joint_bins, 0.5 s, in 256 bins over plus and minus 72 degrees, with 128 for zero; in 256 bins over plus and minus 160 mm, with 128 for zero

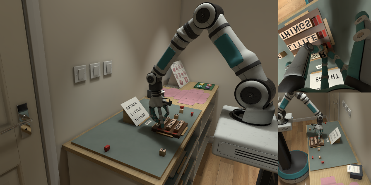R joints 15 33 112 -7 45 -23, 488 -139 91, -18 -4 -98, 96 22 -18, 22, tips 0 -19 147, 105 -34 135, 10 14 146, -12 17 147, -109 -36 133. Torso joints 702. Base. Camera 131 809 566, 45 -85 -30, -88 -47 3

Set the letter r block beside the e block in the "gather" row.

130 130 127 126 127 122 11 128 128 128 128 128 128 128 128 128 128 128 128 128 128 128 128 128 128 128
